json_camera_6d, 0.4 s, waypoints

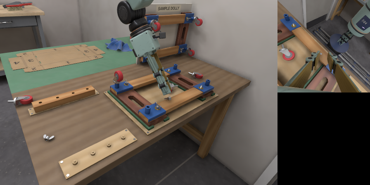R 116 -22 741, 43 88 18, -27 32 -91, 34. Base. Camera 1297, 7 -84 -54
{"arm": {"position": [0.116, -0.022, 0.741], "rotation": [0.863, -0.342, -0.373, -0.267, 0.318, -0.910], "gripper": 0.034}, "base": [0.000, 0.000, 0.000]}

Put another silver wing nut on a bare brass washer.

{"arm": {"position": [0.100, -0.011, 0.738], "rotation": [0.745, -0.658, -0.112, 0.091, 0.267, -0.960], "gripper": 0.042}, "base": [0.000, 0.000, 0.000]}
